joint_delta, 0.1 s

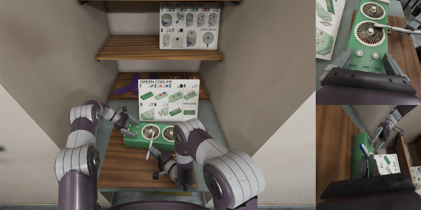R joints -22 32 65 100 -20 -94 92, 399 31 123, 72 65 -21, 24 5 97, 10. L joints 13 67 8 61 -132 -73 -137, 549 139 111, -8 -75 -66, -99 11 0, 90. Torso joints 756. Base. Camera 21 2 816, 72 0 -69, 0 -100 0

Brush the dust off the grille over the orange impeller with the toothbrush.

R572521446453427584520490 L499501503501502510492500 B500500500
